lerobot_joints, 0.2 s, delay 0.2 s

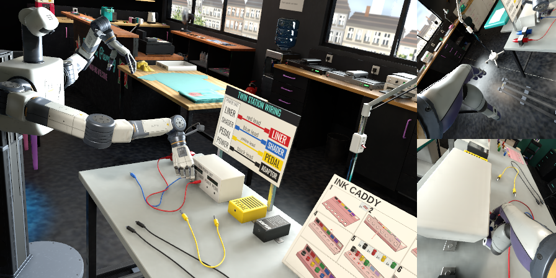R joints 79 11 -86 59 45 -92 123, 715 -111 21, 19 14 -97, 34 -94 -7, 0, tips 12 36 105, 19 55 108, 7 45 63, -10 43 56, -22 41 51. L joints 97 98 -40 135 107 -101 41, 298 358 323, 0 0 -100, -100 0 0, 96, tips 15 12 123, 21 -106 124, 4 -106 125, -13 -107 122, -28 -104 102. Torso joints 681. Base. Camera 805 -1512 726, -2 94 -35, 99 6 11
{"right_j1.pos": 79.2, "right_j2.pos": 10.9, "right_j3.pos": -86.4, "right_j4.pos": 59.1, "right_j5.pos": 45.4, "right_j6.pos": -92.1, "right_j7.pos": 123.5, "right_grip.pos": 0, "right_thumb_x.pos": 11.9, "right_thumb_y.pos": 36.1, "right_thumb_z.pos": 105.5, "right_index_x.pos": 19.3, "right_index_y.pos": 55.4, "right_index_z.pos": 107.7, "right_middle_x.pos": 6.7, "right_middle_y.pos": 45.4, "right_middle_z.pos": 62.5, "right_ring_x.pos": -10.5, "right_ring_y.pos": 42.5, "right_ring_z.pos": 56.3, "right_little_x.pos": -21.8, "right_little_y.pos": 41.4, "right_little_z.pos": 51.0, "left_j1.pos": 96.6, "left_j2.pos": 97.7, "left_j3.pos": -40.0, "left_j4.pos": 134.9, "left_j5.pos": 106.9, "left_j6.pos": -101.1, "left_j7.pos": 40.6, "left_grip.pos": 100, "left_thumb_x.pos": 15.1, "left_thumb_y.pos": 12.0, "left_thumb_z.pos": 123.1, "left_index_x.pos": 21.1, "left_index_y.pos": -105.7, "left_index_z.pos": 124.2, "left_middle_x.pos": 4.0, "left_middle_y.pos": -106.2, "left_middle_z.pos": 125.3, "left_ring_x.pos": -12.5, "left_ring_y.pos": -106.9, "left_ring_z.pos": 121.5, "left_little_x.pos": -28.1, "left_little_y.pos": -104.4, "left_little_z.pos": 102.2, "t1.pos": 681.2, "forward.pos": 0.0, "left.pos": 0.0, "turn_left.pos": 0.0}

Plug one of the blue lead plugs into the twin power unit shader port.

{"right_j1.pos": 79.5, "right_j2.pos": 3.8, "right_j3.pos": -85.4, "right_j4.pos": 47.3, "right_j5.pos": 45.3, "right_j6.pos": -93.6, "right_j7.pos": 125.9, "right_grip.pos": 0, "right_thumb_x.pos": 18.5, "right_thumb_y.pos": 52.0, "right_thumb_z.pos": 96.6, "right_index_x.pos": 22.0, "right_index_y.pos": 39.3, "right_index_z.pos": 97.4, "right_middle_x.pos": 6.7, "right_middle_y.pos": 45.5, "right_middle_z.pos": 62.6, "right_ring_x.pos": -10.7, "right_ring_y.pos": 42.8, "right_ring_z.pos": 56.2, "right_little_x.pos": -21.1, "right_little_y.pos": 40.5, "right_little_z.pos": 51.6, "left_j1.pos": 96.2, "left_j2.pos": 97.9, "left_j3.pos": -40.6, "left_j4.pos": 134.6, "left_j5.pos": 106.5, "left_j6.pos": -100.5, "left_j7.pos": 40.1, "left_grip.pos": 100, "left_thumb_x.pos": 15.1, "left_thumb_y.pos": 12.0, "left_thumb_z.pos": 123.1, "left_index_x.pos": 21.1, "left_index_y.pos": -105.7, "left_index_z.pos": 124.2, "left_middle_x.pos": 4.0, "left_middle_y.pos": -106.2, "left_middle_z.pos": 125.3, "left_ring_x.pos": -12.5, "left_ring_y.pos": -106.9, "left_ring_z.pos": 121.5, "left_little_x.pos": -28.1, "left_little_y.pos": -104.4, "left_little_z.pos": 102.2, "t1.pos": 681.3, "forward.pos": 0.1, "left.pos": 0.1, "turn_left.pos": 0.0}
